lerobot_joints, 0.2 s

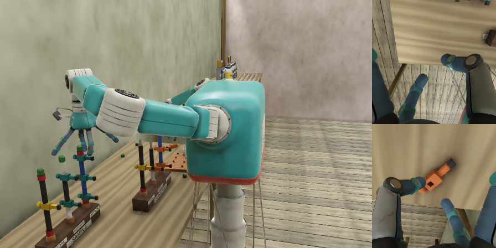R joints 56 73 -85 46 112 -64 18, 445 -662 64, 0 0 -100, 79 -62 0, 35, tips 0 -24 123, 96 0 109, 0 24 123, -90 0 114. L joints 92 89 -71 114 -69 95 5, 389 360 367, 0 0 -100, 75 -66 0, 30, tips 0 22 123, 96 0 109, 0 -22 123, -96 0 108. Torso joints 430. Base. Camera -169 1230 728, 26 -93 -28, -97 -26 -2
{"right_j1.pos": 55.7, "right_j2.pos": 72.9, "right_j3.pos": -84.5, "right_j4.pos": 45.5, "right_j5.pos": 111.8, "right_j6.pos": -63.5, "right_j7.pos": 17.6, "right_grip.pos": 27, "right_thumb_x.pos": 0.0, "right_thumb_y.pos": -24.0, "right_thumb_z.pos": 123.2, "right_index_x.pos": 96.1, "right_index_y.pos": 0.0, "right_index_z.pos": 108.7, "right_middle_x.pos": 0.0, "right_middle_y.pos": 23.9, "right_middle_z.pos": 123.5, "right_ring_x.pos": -90.4, "right_ring_y.pos": 0.0, "right_ring_z.pos": 113.5, "left_j1.pos": 92.4, "left_j2.pos": 89.5, "left_j3.pos": -71.2, "left_j4.pos": 114.3, "left_j5.pos": -69.3, "left_j6.pos": 95.3, "left_j7.pos": 5.0, "left_grip.pos": 24, "left_thumb_x.pos": 0.0, "left_thumb_y.pos": 22.0, "left_thumb_z.pos": 123.0, "left_index_x.pos": 96.1, "left_index_y.pos": 0.0, "left_index_z.pos": 108.5, "left_middle_x.pos": 0.0, "left_middle_y.pos": -21.7, "left_middle_z.pos": 123.4, "left_ring_x.pos": -96.1, "left_ring_y.pos": 0.0, "left_ring_z.pos": 108.4, "t1.pos": 430.1, "forward.pos": 0.0, "left.pos": 0.0, "turn_left.pos": 0.0}

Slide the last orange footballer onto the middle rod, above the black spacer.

{"right_j1.pos": 52.8, "right_j2.pos": 68.5, "right_j3.pos": -83.2, "right_j4.pos": 38.6, "right_j5.pos": 112.9, "right_j6.pos": -62.5, "right_j7.pos": 14.6, "right_grip.pos": 28, "right_thumb_x.pos": 0.0, "right_thumb_y.pos": -24.1, "right_thumb_z.pos": 123.2, "right_index_x.pos": 95.7, "right_index_y.pos": 0.0, "right_index_z.pos": 109.2, "right_middle_x.pos": 0.0, "right_middle_y.pos": 24.0, "right_middle_z.pos": 123.5, "right_ring_x.pos": -94.4, "right_ring_y.pos": 0.0, "right_ring_z.pos": 109.8, "left_j1.pos": 92.4, "left_j2.pos": 89.5, "left_j3.pos": -71.2, "left_j4.pos": 114.2, "left_j5.pos": -69.3, "left_j6.pos": 95.3, "left_j7.pos": 4.9, "left_grip.pos": 24, "left_thumb_x.pos": 0.0, "left_thumb_y.pos": 22.1, "left_thumb_z.pos": 123.0, "left_index_x.pos": 96.1, "left_index_y.pos": 0.0, "left_index_z.pos": 108.5, "left_middle_x.pos": 0.0, "left_middle_y.pos": -21.8, "left_middle_z.pos": 123.4, "left_ring_x.pos": -96.2, "left_ring_y.pos": 0.0, "left_ring_z.pos": 108.3, "t1.pos": 430.0, "forward.pos": 0.0, "left.pos": 0.0, "turn_left.pos": 0.0}
